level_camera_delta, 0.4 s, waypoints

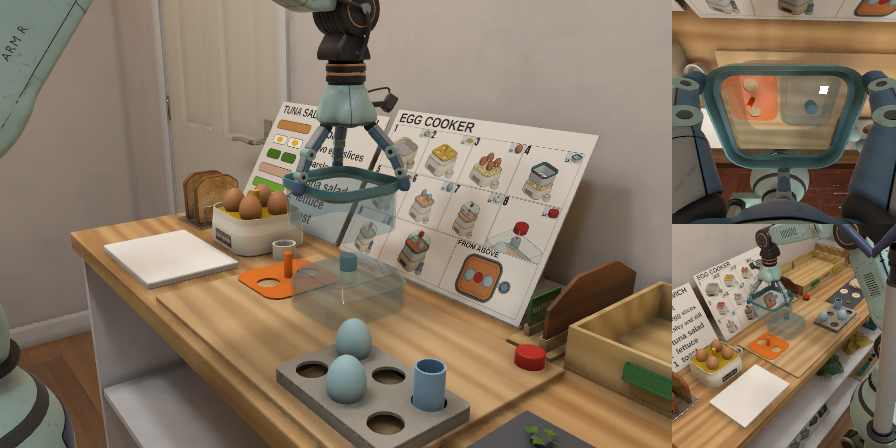R 16 209 898, 1 100 0, 15 0 -99, 142, tips 0 -91 141, 80 46 140, -78 44 142. Base. Camera 395, 0 30 96, 100 0 0

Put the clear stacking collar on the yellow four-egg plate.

R444494588500502501500t500512505i483490507m517491507 B500500500
